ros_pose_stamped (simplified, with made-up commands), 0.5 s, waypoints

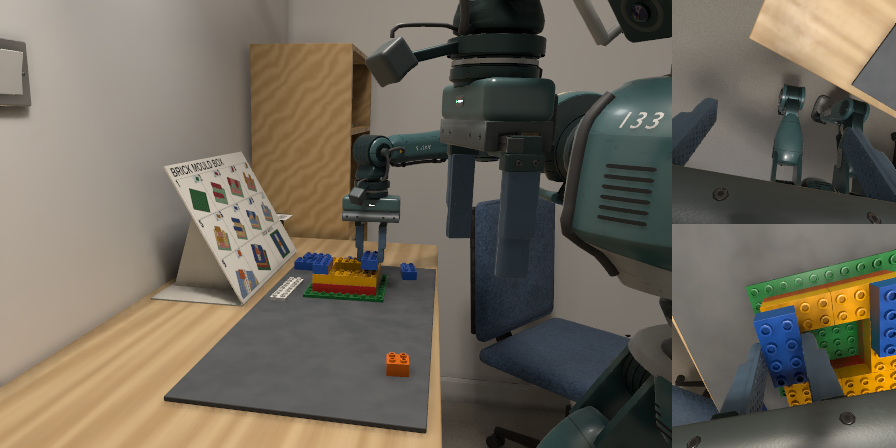R 343 -411 89, -1 0 -100, 97 -23 -1, 30. L 350 226 272, 0 0 -100, 0 -100 0, 110. Base. Camera 499 632 368, -8 -98 -20, -100 8 2
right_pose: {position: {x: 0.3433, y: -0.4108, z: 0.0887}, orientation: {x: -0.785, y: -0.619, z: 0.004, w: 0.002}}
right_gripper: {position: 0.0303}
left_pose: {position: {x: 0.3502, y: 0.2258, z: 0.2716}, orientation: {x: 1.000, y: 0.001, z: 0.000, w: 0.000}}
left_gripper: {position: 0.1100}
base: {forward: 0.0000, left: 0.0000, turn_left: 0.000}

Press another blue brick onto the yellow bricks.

right_pose: {position: {x: 0.3440, y: -0.4113, z: 0.0735}, orientation: {x: -0.785, y: -0.619, z: 0.001, w: -0.002}}
right_gripper: {position: 0.0000}
base: {forward: -0.0001, left: -0.0001, turn_left: 0.000}
